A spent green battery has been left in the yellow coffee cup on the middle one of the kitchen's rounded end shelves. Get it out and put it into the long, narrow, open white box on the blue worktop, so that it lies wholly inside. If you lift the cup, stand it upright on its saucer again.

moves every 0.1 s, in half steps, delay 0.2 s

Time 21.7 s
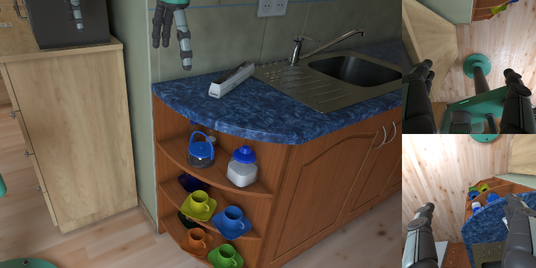C533 R488546400500600500456500590126t500425646i512574647m488574647e430461382 L409552479500600500544500410126t500575645i512426647m488426647e354467452

hold
R497514505501500498500
R495536514503500495500
R494562524504502491500t500503501i500498501m500498501
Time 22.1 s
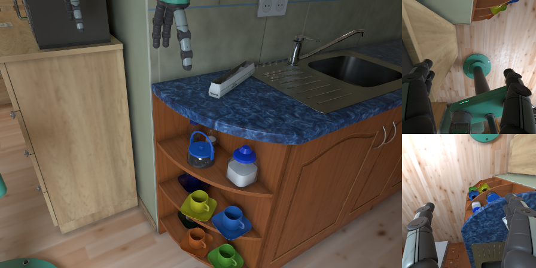C533 R488547401501600500456500590126t500425646i512574647m488574647e429461382 L409552479500600500544500410126t500575645i512426647m488426647e354467452

R492582533507502486500t500510503i500493502m500493502
R489598538508502481500t500502501i500499501m500499501
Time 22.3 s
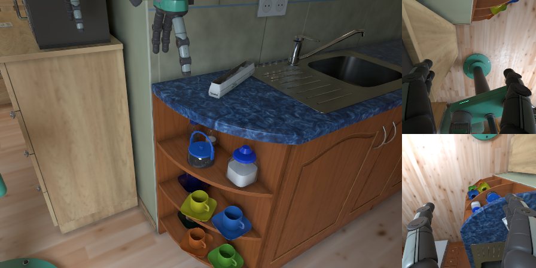C533 R488553403503600502456500590126t500426646i512573647m488573647e429462383 L409552479500600500544500410126t500575645i512426647m488426647e354467452

R488604540508502481500t500511503i500491502m500491502
R488606540508502481500t500498498i500501499m500501499
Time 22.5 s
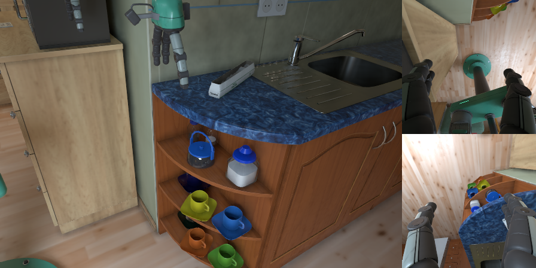C533 R487563407509599504457500590122t500431648i512570648m488570648e427465385 L409552479500600500544500410126t500575645i512426647m488426647e354467452

R488606540509502481500t500503501i500498501m500498501
R488604540509502481500t500512502i500491502m500491502
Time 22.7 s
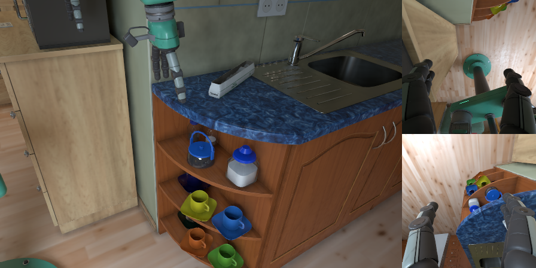C533 R486574411515599506458501591115t500434648i512567649m488567649e426469388 L409552479500600500544500410126t500575645i512426647m488426647e354467452

R488604540508502481500t500499499i500501499m500501499
R488606542508502481500t500503500i500498500m500498500
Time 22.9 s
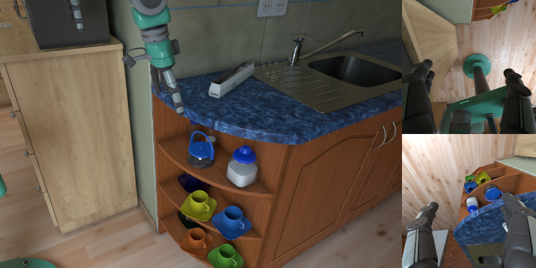C533 R485584415522597509459501591113t500436649i512566649m488566649e426474391 L409552479500600500544500410126t500575645i512426647m488426647e354467452

R488608540510502483500t500493496i500506497m500506497
R488606542509500481500t500497498i500501498m500501498
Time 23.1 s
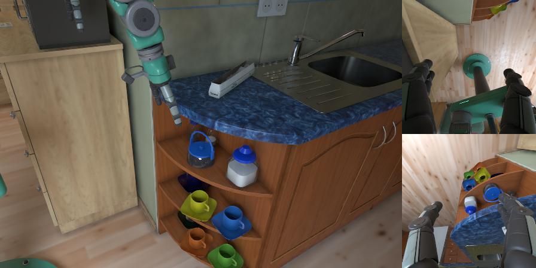C533 R484595420528596511459502591112t500436648i512565649m488565649e427480396 L409552479500600500544500410126t500575645i512426647m488426647e354467452

R488606540508500481500t500498498i500500498m500500498
R488604542508502481500t500501499i500498499m500498499
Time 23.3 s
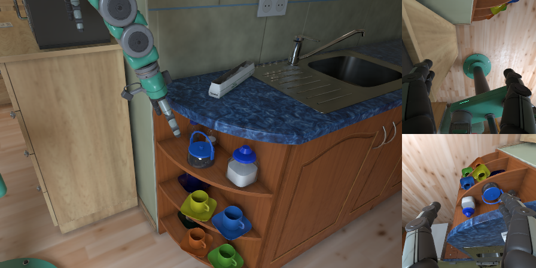C533 R483603423531594513460501592114t500435647i512566648m488566648e428483398 L409552479500600500544500410126t500575645i512426647m488426647e354467452

R488606540509502481500t500505500i500498500m500498500
R490604542509502481500t500515502i500491502m500491502e525598564
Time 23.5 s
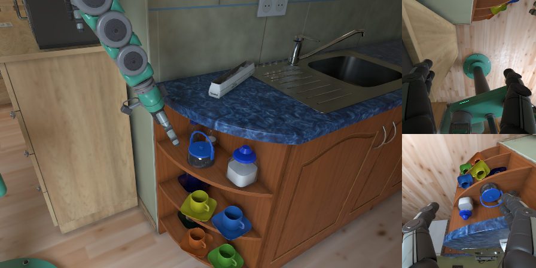C533 R482617428539591515460501592114t500435646i512565647m488565647e431495408 L409552479500600500544500410126t500575645i512426647m488426647e354467452

R488610540509502481500t500501500i500499500m500499500
R490606540509502481500t500507501i500493501m500493501
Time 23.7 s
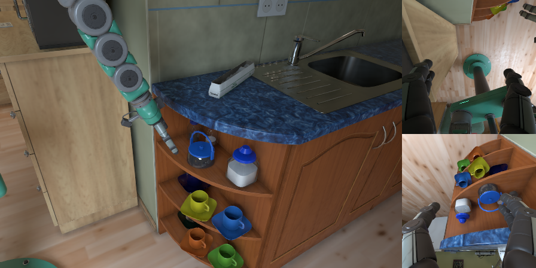C533 R481624431544588517461501592110t500437646i512564647m488564647e432500412 L409552479500600500544500410126t500575645i512426647m488426647e354467452

R488608542509502481500t500494499i500501499m500501499
R488606542508502481500t500498500i500500499m500500499
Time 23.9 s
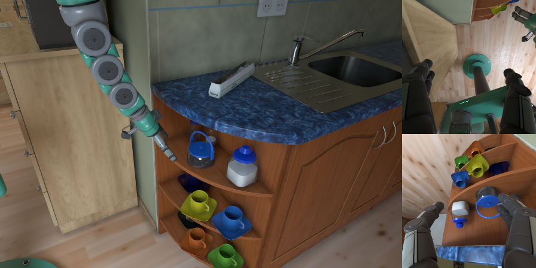C533 R480635435549585519462501592102t500442647i512561648m488561648e435511419 L409552479500600500544500410126t500575645i512426647m488426647e354467452

R488608542508500481500t500510500i500491500m500491500e513636567
R494608539508500483500t500500499i500502499m500502499
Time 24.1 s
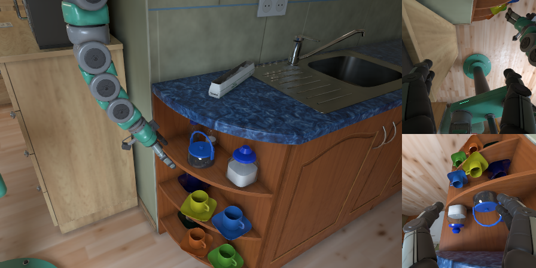C533 R479646440554581521463501593101t500441647i512560648m488560648e437523426 L409552479500600500544500410126t500575645i512426647m488426647e354467452

R501610537509502485500t500509500i500494501m500494501
R512608536507502488500t500495498i500502499m500502499
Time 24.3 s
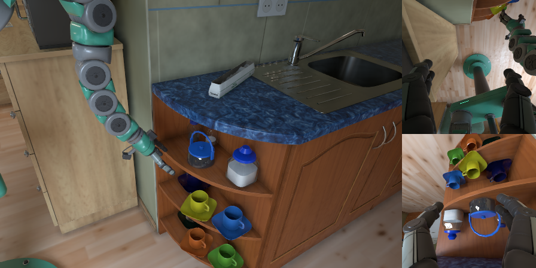C533 R478657444559577523463501593093t500446647i512556647m488556647e437536434 L409552479500600500544500410126t500575645i512426647m488426647e354467452

R521608532506500490500t500496499i500501499m500501499
R530604527502500493500t500497499i500501499m500501499e525618522
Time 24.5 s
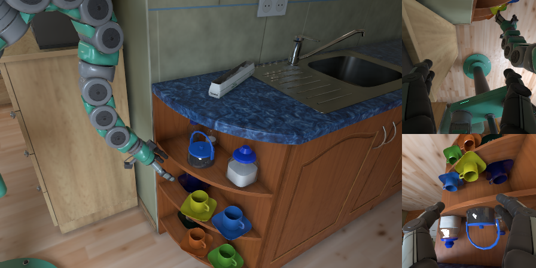C533 R479667448563574524464500593092t500447647i512556647m488556647e439550439 L409552479500600500544500410126t500575645i512426647m488426647e354467452

R542604524501500496500t500499500
R545600521i500499500m500499500
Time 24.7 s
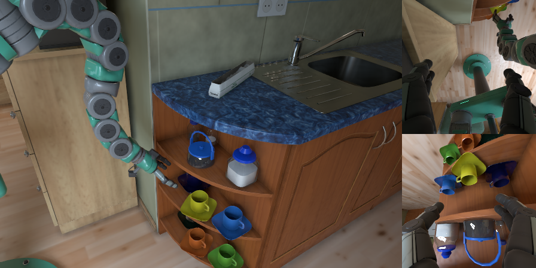C533 R483681452565571525464500593098t500443646i512557647m488557647e442569444 L409552479500600500544500410126t500575645i512426647m488426647e354467452

R547590521
R539576515
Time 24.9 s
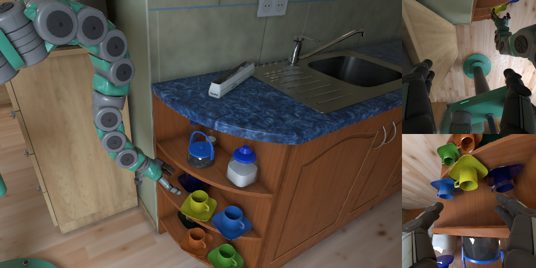C533 R487691454566571525464501593097t500443646i512557646m488557646e445579445 L409552479500600500544500410126t500575645i512426647m488426647e354467452

R530558511
R519534508
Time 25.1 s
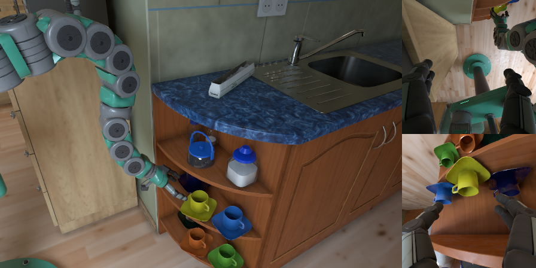C533 R491699455566571525464501593097t500442646i512557647m488557647e447587445 L409552479500600500544500410126t500575645i512426647m488426647e354467452

hold
R500504500
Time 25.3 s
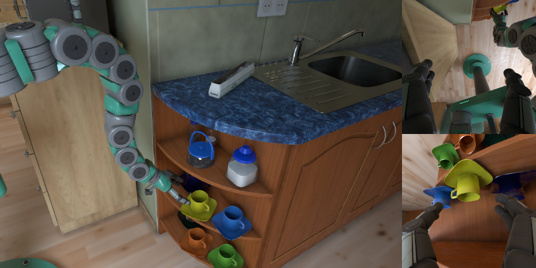C533 R494703456566571525464500593097t500442646i512557647m488557647e449591445 L409552479500600500544500410126t500575645i512426647m488426647e354467452

hold
hold
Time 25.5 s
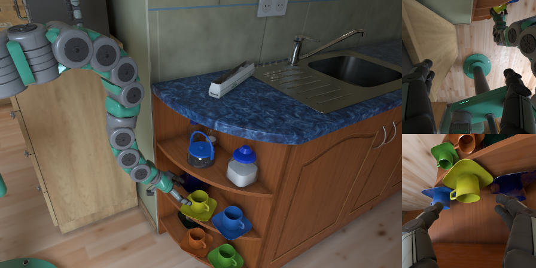C533 R494703456566571525464500593097t500442646i512557647m488557647e449591445 L409552479500600500544500410126t500575645i512426647m488426647e354467452

hold
R514518505500498500500t500502500i500498500m500498500
R531534508t500506501i500495501m500495501
R542548510502496499500t500501500i500498500m500498500
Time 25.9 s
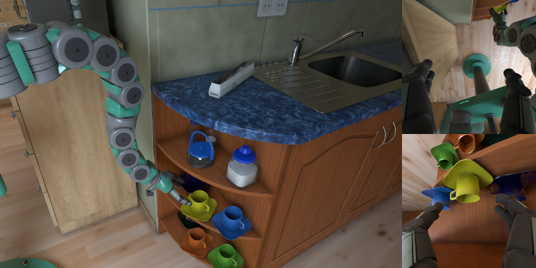C533 R494703457566571525464500593097t500442646i512557647m488557647e450592445 L409552479500600500544500410126t500575645i512426647m488426647e354467452

R547548514t500503500i500496500m500496500
R538544513501498502500
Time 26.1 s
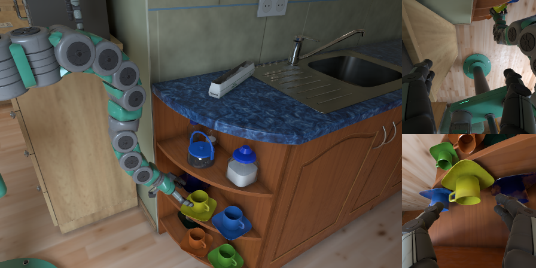C533 R497707457566571526463501593093t500444646i512555647m488555647e451594444 L409552479500600500544500410126t500575645i512426647m488426647e354467452

R532534512i500497500m500497500
R525526510i500499500m500499500
